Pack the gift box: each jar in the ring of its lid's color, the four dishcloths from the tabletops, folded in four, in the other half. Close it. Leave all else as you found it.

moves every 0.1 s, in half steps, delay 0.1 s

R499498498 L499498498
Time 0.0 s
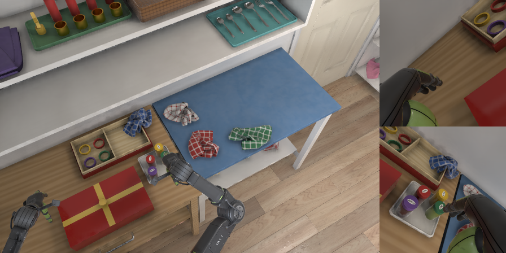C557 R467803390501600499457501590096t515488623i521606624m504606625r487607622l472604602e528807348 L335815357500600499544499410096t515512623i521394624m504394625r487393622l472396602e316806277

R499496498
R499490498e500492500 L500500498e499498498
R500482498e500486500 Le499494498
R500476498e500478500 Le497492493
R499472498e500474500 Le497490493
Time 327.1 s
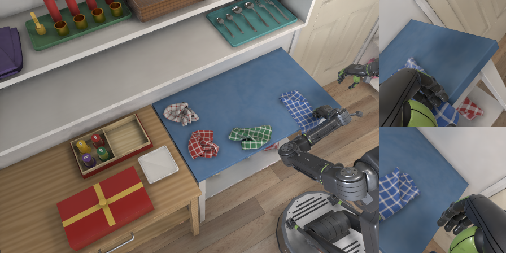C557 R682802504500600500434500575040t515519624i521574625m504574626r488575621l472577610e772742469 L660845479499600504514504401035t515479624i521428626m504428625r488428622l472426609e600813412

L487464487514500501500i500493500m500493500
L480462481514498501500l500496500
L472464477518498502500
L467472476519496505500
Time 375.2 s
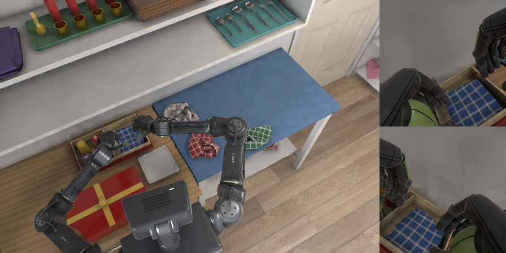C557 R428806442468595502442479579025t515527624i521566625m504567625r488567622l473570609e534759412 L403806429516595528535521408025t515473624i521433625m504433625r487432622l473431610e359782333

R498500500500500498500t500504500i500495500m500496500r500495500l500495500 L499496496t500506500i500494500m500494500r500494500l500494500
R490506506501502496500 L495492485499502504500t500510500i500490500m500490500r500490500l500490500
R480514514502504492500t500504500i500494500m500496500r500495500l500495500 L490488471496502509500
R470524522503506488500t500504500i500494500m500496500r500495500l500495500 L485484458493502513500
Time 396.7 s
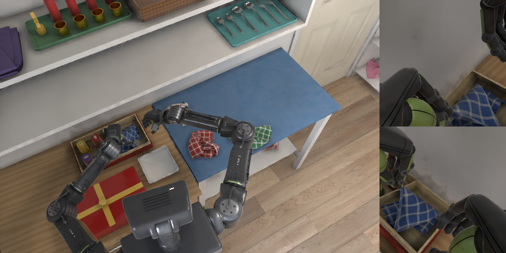C557 R441809450471595490431487571030t515525625i521569625m504570625r488570622l472572609e542765410 L404809440493595531519531407000t512459624i520454624m504450626r487453621l472451610e367784341

R536476476478506515500 L517438463506492501500
R535478473480506516500 L518440459503494503500
R534478469479506518500 L518440457505492503500
R534478469477506517500 L521442455506492501500e497472503
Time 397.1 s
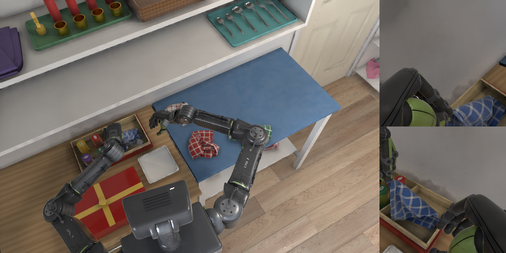C557 R449804444459589478436490577030t515525625i521569625m504570625r488570622l472572609e553766406 L408795433490593534524536410000t512459624i520454624m504450626r487453621l472451610e366780341

R532480468480506516500 L520442457506494501500
R528480468479506518500 L516438457504494501500
R524482469479504518500 L512438458500494500500
R521482470482502516500 L509438459496494499500
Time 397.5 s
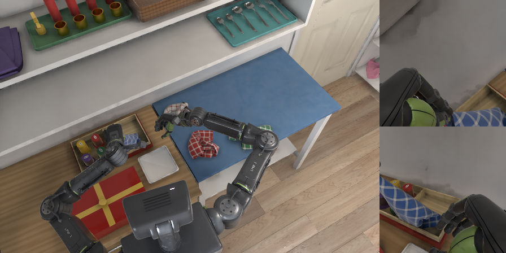C557 R455800438448579468441493580030t515525625i521569625m504570625r488570622l472572609e563768401 L412784425488592538527540412000t511459624i520454624m504450626r487453621l472451609e366774342

R517484469484502517500 L505436460492496498500
R515484469484504517500 L503436460490496498500
R514486468484504517500 L501436459491498496500e505450503
R511484470486502517500 L501436459491498496500e500448498
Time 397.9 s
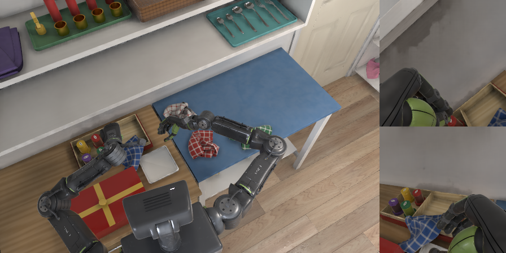C557 R459797432438568460444497582030t515525625i521569625m504570625r488570622l472572609e570769396 L413771417488594533531535412000t511459624i520454624m504450625r487453621l472451609e367766343

R507486469486502517500 L499436461488496497500t504492498i501499500m500501499r500496500l500496500e501436494
R505486470484502517500 L499436461488496497500e499422485
R505486470484502517500 L495436460488498497500t504495498i501498500m500501499e494416472
R503486470486502517500 L490436463489498495500t503498500i501496501m501500500e494418466
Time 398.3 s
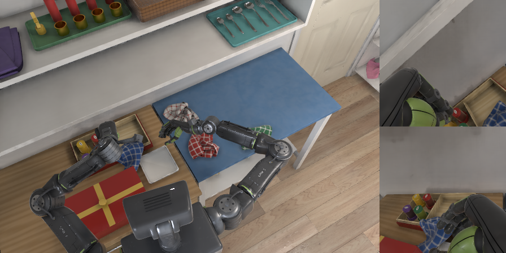C557 R460793425428552454446499584030t515525625i521569625m504570625r488570622l472572609e575771392 L414756407490596525534527410000t512459625i521453624m504450625r487450621l472448609e366753342

R499488467488502518500 L484434463489498495500t503498499e495422460
R497488467488504518500 L480434464487498495500m500501500e498426456
R496490466488504518500 L475436467487500495500t502497499e500432455
R493488468490502516500 L476438470487500495500t502496499e502438455
